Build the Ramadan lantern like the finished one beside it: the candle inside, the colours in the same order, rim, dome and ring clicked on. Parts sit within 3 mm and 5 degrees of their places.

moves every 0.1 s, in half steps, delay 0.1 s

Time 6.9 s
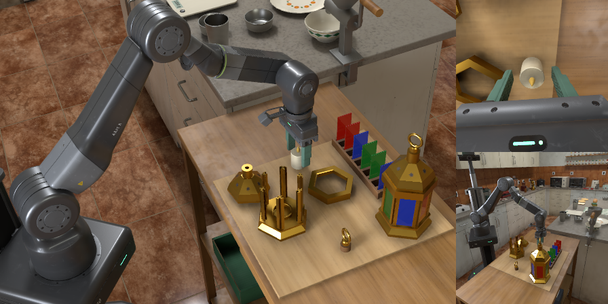C542 R524781552500600500456500590062e453667527

hold
hold
hold
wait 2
R498480499
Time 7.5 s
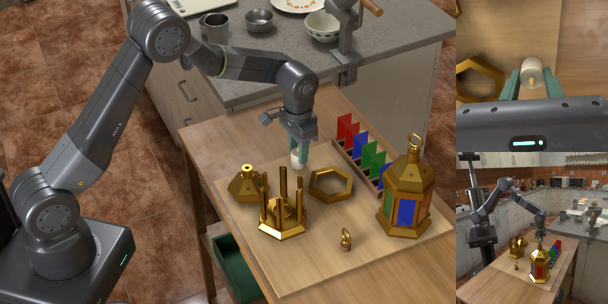C542 R524781552500600500456500590037e453667527

R498460499
R496432491
R492412477500502500500
R487402460500504500500
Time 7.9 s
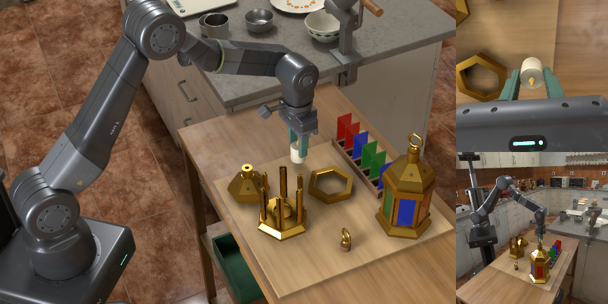C542 R524773552500600500456500590037e450664525

R483408444500504500500
R480420431
R477430419500504500500
R474440410
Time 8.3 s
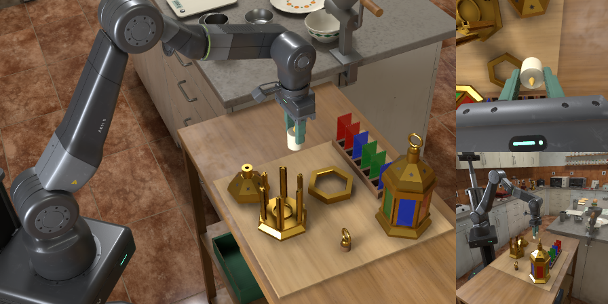C542 R521754541500600500458500591037e441653515

R470450404
R470462402498502501500
R472474402498504501500
R474494410
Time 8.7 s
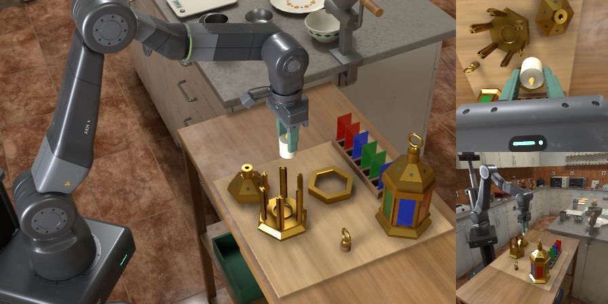C542 R515743520500600500460500592037e432645504

R478510425500502500500
R487520458
R494520485
R498514499
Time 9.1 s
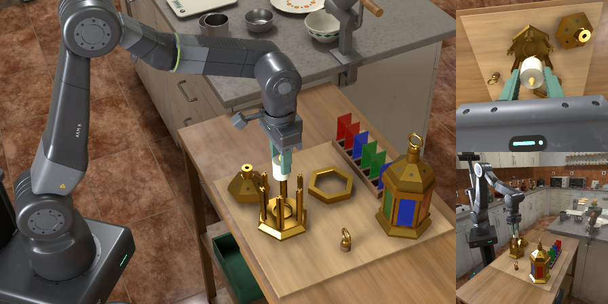C542 R511744505500600501462499592037e429642498

hold
hold
hold
R498510501
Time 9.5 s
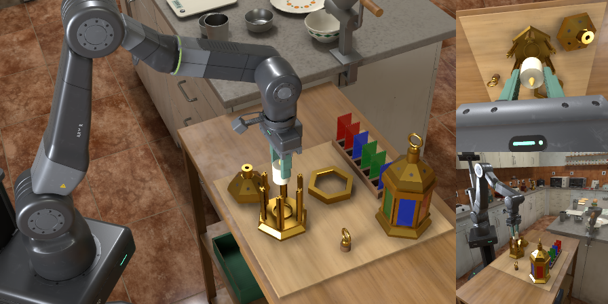C542 R511746505500600500462500592037e430643498

R498526501
R498552499
R498572499
R498582499
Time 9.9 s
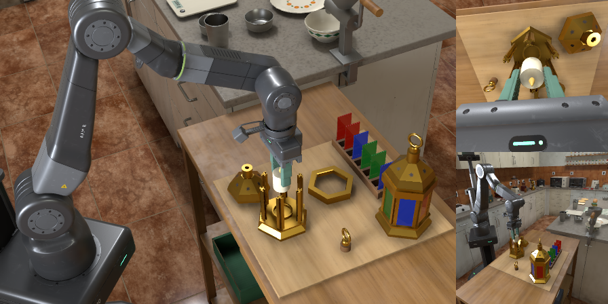C542 R511754505500600500462500592037e433644499

R498580499
R498562499
R498542499500502500500
R498526499
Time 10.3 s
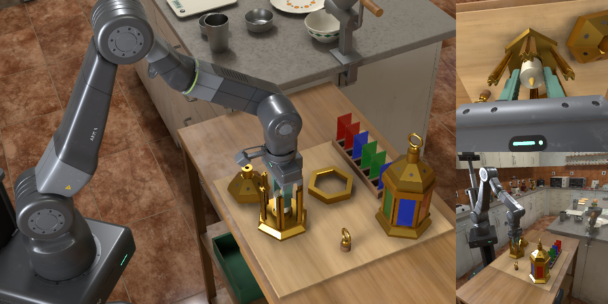C542 R511770505500600500462500592037e441649501

R496518499500500500500
hold
R498502499
hold
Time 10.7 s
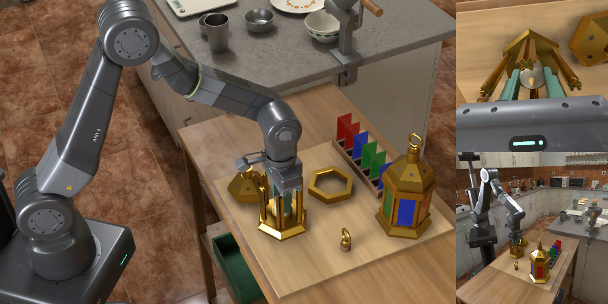C542 R511773505499600500462500593037e444651502

hold
R498500499500500500511
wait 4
R498498501
hold
hold
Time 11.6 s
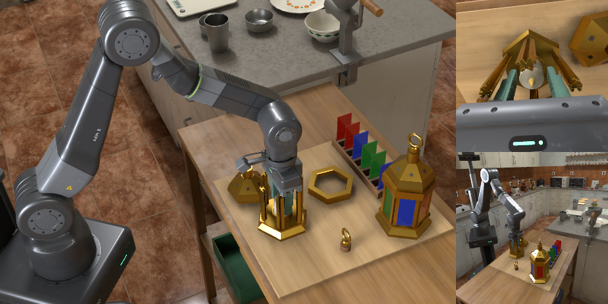C542 R511774505499600500462500593048e444651502

hold
R498482499
R498464499
R498436499
R500414500
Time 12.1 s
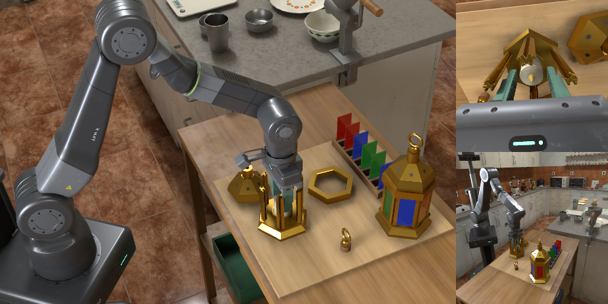C542 R511770505499600500462500593048e442650502

R507406513501500496500
R516416531504500493474
R532444558505500488500
R548472578507500486500
